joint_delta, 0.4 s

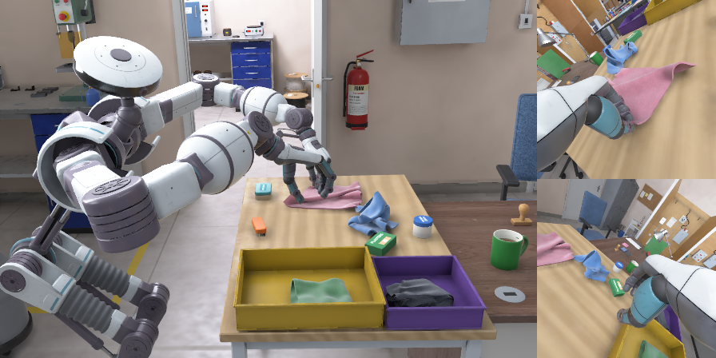R joints 144 64 -95 129 62 -64 59, 696 -185 195, 20 5 -98, 95 24 21, 42, tips 21 27 153, 30 89 155, 6 89 154. L joints 136 67 -108 104 104 -44 -21, 750 308 22, 2 -2 -100, -64 77 -3, 0, tips 22 -45 154, 30 -65 155, 6 -64 154. Torso joints 279. Base. Camera 621 -1490 757, -3 93 -37, 100 2 -3

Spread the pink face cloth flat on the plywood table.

R497493502502496498507499t500500500i500500500m500500500 L499499499499498502503500t503467487i499520491m501508496 B500500500
